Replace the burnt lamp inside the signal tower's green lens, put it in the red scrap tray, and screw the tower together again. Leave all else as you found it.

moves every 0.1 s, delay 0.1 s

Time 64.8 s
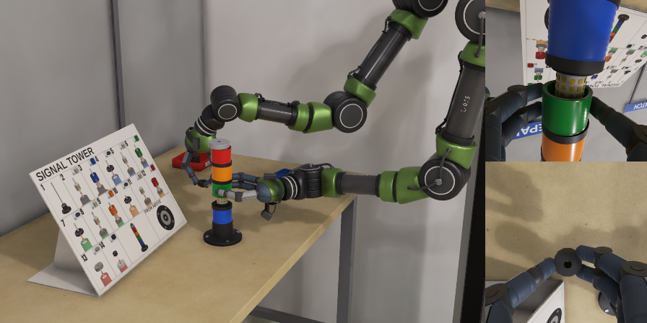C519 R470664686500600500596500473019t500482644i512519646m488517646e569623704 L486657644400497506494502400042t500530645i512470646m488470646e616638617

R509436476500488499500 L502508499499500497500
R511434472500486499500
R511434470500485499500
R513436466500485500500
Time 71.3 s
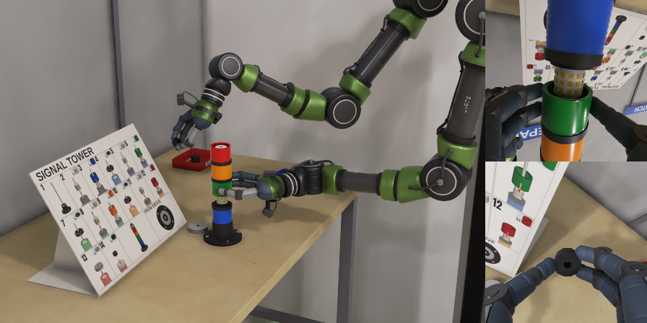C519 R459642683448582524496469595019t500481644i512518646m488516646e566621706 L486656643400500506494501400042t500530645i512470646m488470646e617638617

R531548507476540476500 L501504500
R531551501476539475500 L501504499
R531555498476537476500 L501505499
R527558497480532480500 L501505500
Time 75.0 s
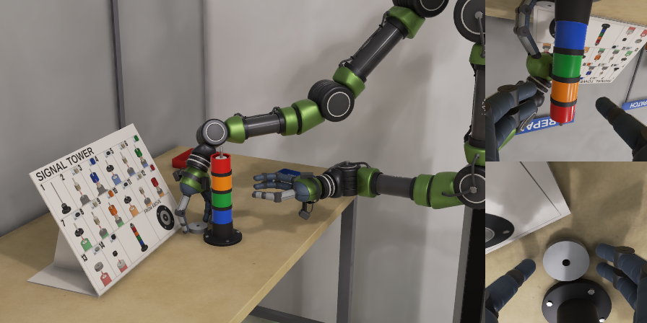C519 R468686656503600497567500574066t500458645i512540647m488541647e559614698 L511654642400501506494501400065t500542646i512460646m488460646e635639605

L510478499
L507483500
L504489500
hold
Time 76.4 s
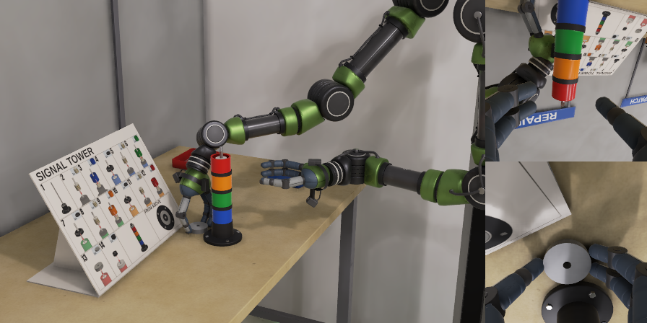C519 R468686656503600498567500574046t500470645i512532646m488532647e559613698 L513647642400500506494501400065t500542646i512460646m488460646e638639603

Rm500487497
R501497500t500514497i500489498m500485497
R501490500
R501479500
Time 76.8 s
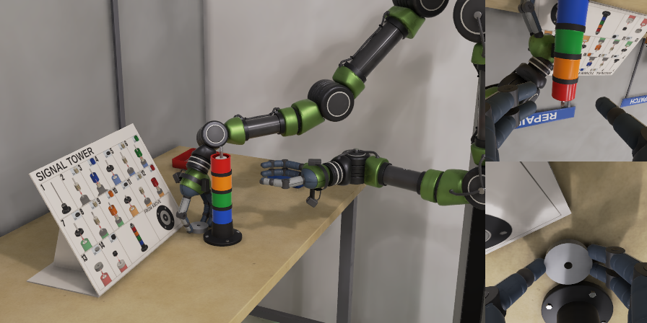C519 R469686656503600497567500574044t500471645i512530646m488532646e559614698 L513647641400500506494501400065t500542646i512460646m488460646e638639603

R501468500
R501457501
R501449501
R501444500
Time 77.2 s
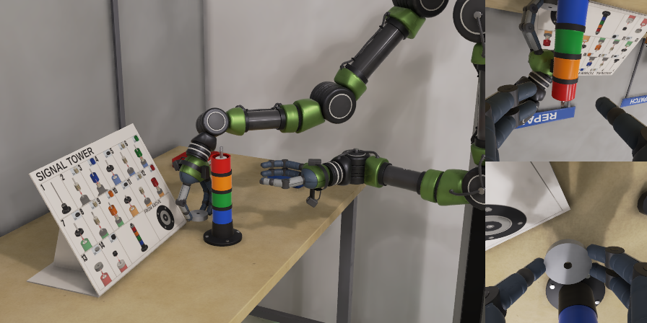C519 R468673656502600497567501574043t500470645i512530646m488531646e561615699 L513647641400500506494501400065t500542646i512460646m488460646e638639603

R501442500
R501441500
R501441500
R501441500
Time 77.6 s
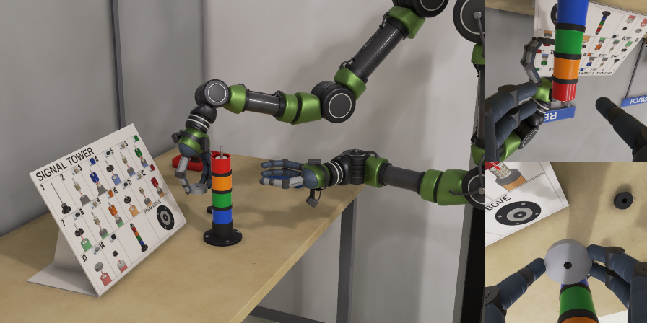C519 R469654656502600497567501574043t500470645i512530646m488531646e560614698 L513647641400500506494501400065t500542646i512460646m488460646e638639603

R501441500
R503442499500499500500
R506443497500498500500
R511447493500497500500
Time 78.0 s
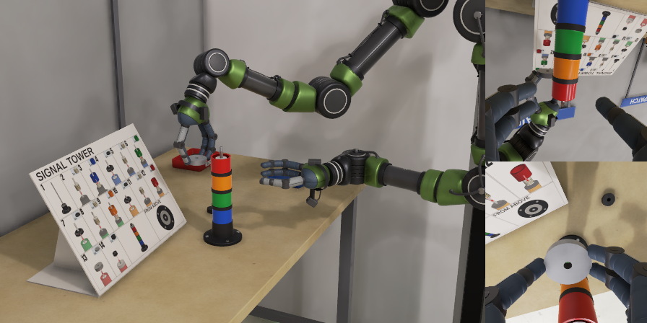C519 R469635655502600497566501575043t500470645i512530646m488531646e556610697 L513647641400500506494501400065t500542646i512460646m488460646e638639603

R518452487500495499500
R526463482500493499500
R532475477500492499500
R532488477500492500500
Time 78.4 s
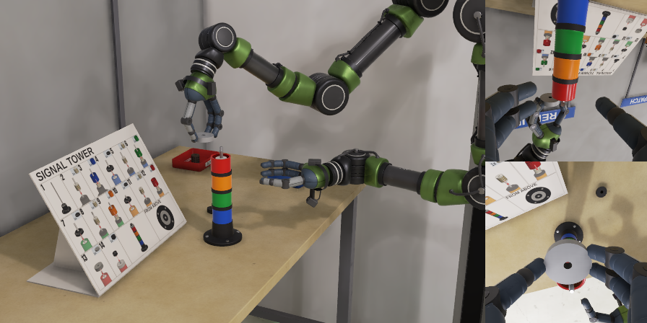C519 R476621650503600497561501579043t500470645i512530646m488531646e555608694 L513647641400500506494501400065t500542646i512460646m488460646e638639603

R528498480500494500500
R521504485500496500500
R515507490
R510507494500499499500
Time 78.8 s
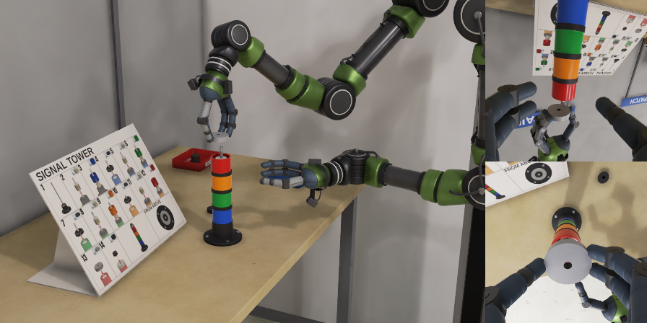C519 R484621644503600497556501583043t500470645i512530646m488531646e559611691 L513647641400500506494501400065t500542646i512460646m488460646e638639603

hold
hold
hold
R501499500
hold
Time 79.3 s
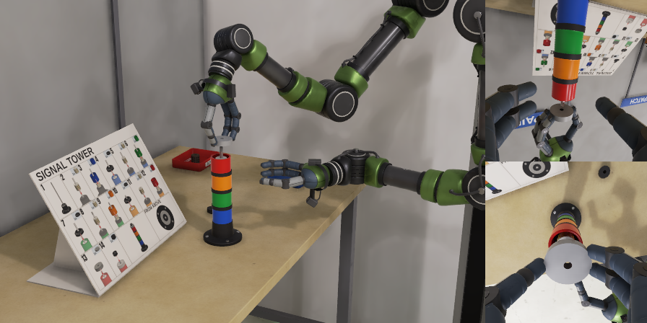C519 R485623643504600497556500583043t500470645i512530646m488531646e560612691 L513647641400500506494501400065t500542646i512460646m488460646e638639603

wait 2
R500501500
R499504500501500500500
R499506500
R500506500
R501506500
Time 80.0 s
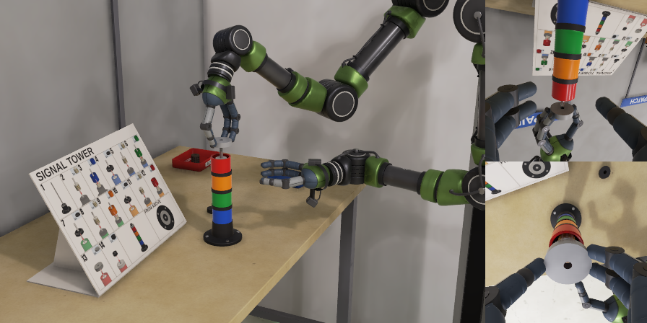C519 R485624643504600498556499583043t500470645i512530646m488531646e560612691 L513647641400500506494501400065t500542646i512460646m488460646e638639603

R502506501
R502508501
R501510501
R501511500
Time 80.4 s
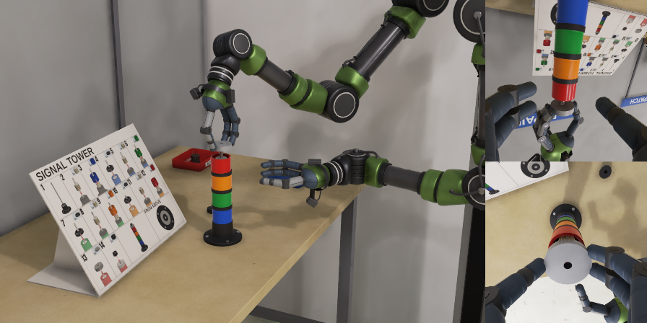C519 R485627643504600498556499583043t500470645i512530646m488531646e561613691 L513647641400500506494501400065t500542646i512460646m488460646e638639603

R501510500
R501508500
R501507501
hold
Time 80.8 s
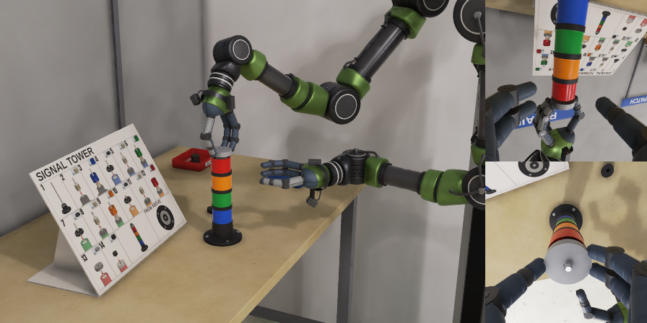C519 R485630643504600498556499583043t500470645i512530646m488531646e562614692 L513647641400500506494501400065t500542646i512460646m488460646e638639603

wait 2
Rt500510498i500493499m500489498
Rt500503500i500497500m500496500
Rt500499500i500501500m500501500
Rt500498500i500502500m500502500
Rt500497500i500503500m500503500
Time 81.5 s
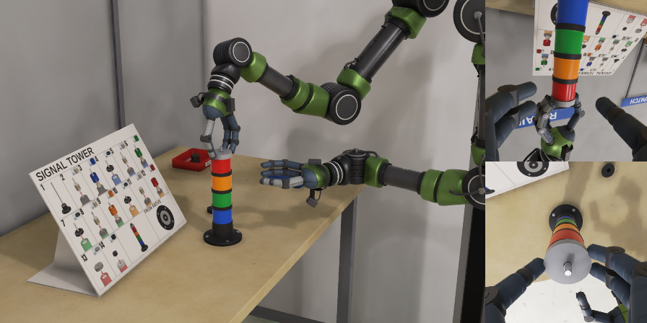C519 R485631643504600498556499583048t500468645i512532646m488533647e562614692 L513647641400500506494501400065t500542646i512460646m488460646e638639603

Rt500496500i500504500m500504500
Rt500493500i500506500m500506500
Ri500506500m500504500
hold
Rt500498500m500501500
